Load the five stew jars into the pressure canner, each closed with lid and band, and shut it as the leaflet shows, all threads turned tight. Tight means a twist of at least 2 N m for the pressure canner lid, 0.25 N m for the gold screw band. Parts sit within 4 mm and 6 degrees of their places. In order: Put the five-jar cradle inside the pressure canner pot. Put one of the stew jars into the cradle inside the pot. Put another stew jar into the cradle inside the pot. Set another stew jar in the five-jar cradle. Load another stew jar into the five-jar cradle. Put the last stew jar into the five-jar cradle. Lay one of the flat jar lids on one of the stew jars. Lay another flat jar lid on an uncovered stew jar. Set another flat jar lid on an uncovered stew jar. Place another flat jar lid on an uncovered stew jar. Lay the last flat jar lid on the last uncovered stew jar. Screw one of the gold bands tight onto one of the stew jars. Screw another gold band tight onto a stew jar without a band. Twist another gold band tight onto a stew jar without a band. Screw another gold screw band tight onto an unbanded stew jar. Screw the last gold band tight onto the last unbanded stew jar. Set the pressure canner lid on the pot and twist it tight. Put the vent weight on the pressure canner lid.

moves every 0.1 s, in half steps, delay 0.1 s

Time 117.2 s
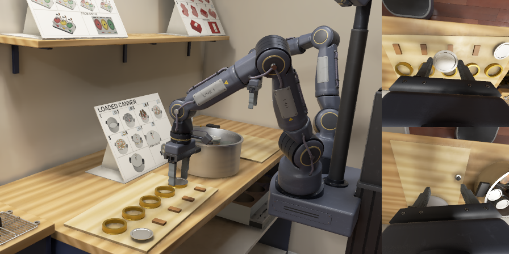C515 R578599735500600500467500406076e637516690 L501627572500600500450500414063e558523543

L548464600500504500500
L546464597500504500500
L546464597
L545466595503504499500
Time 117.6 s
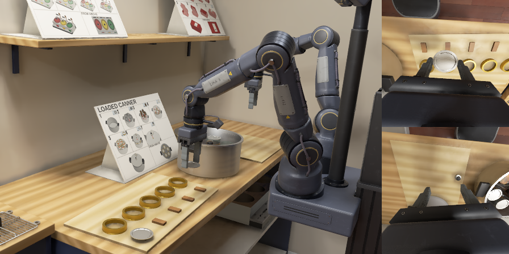C515 R578599735500600500467500406076e637516690 L510620593500600499447499415063e560521547

L546466597
L546470597501504498500
L546474597500504500500
L548482600500504500500e459512537
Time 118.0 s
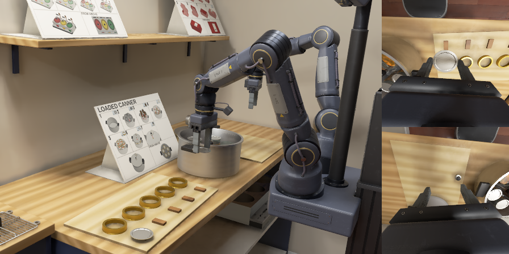C515 R578599735500600500467500406076e637516690 L520614613500600499445500416063e555521553

L549488602500504500500e452516545
L547496601
L549502600502504501500
L548504598
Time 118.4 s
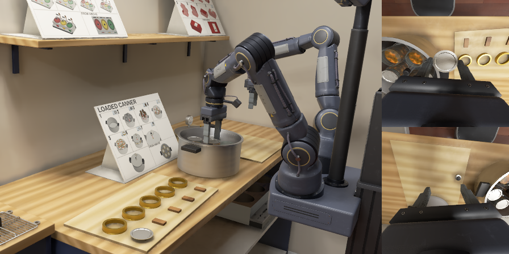C515 R578599735500600500467500406076e637515689 L530613635500600499443499418063e546525565

L548506600503504499500
L547506601
L548506600502502501500e477528589
L547506595502504501500
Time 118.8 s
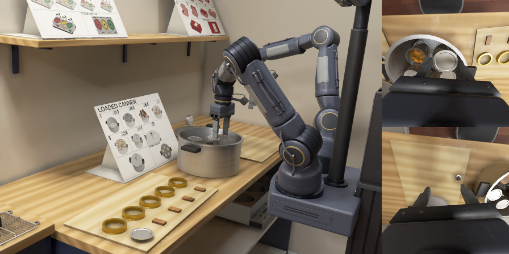C515 R578599735500600500467500406076e637515689 L539614657500600499441500419063e540530583

L540506583
L533504567500502500500
L524502550
L515500530
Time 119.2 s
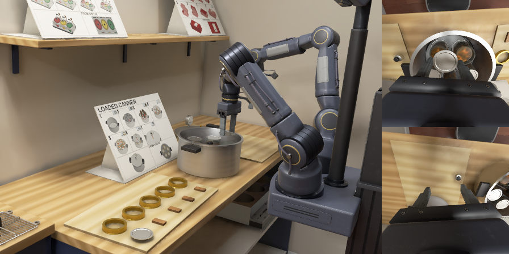C515 R578599735500600500467500406076e637516689 L547615673500600499440499420063e540534597

L509500518
L506498508502502501500
hold
L503498499
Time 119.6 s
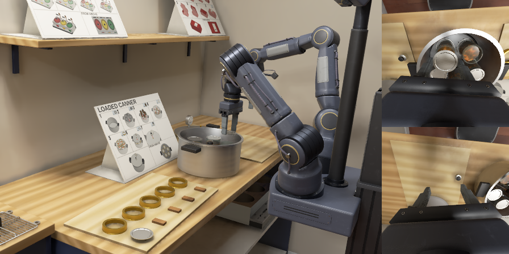C515 R578599735500600500467500406076e637516689 L547615675500600500439500421063e540535600

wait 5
L499500496
hold
hold
L501498496
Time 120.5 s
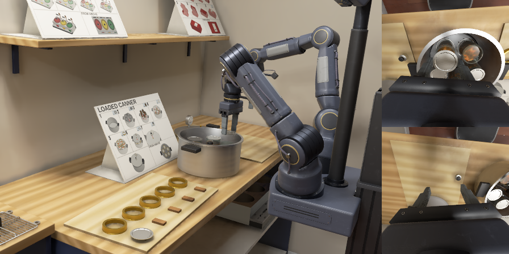C515 R578599735500600500467500406076e637516689 L547615674500600500439500421063e540535600

hold
L501500496
L501510498
L501524498
L503534497
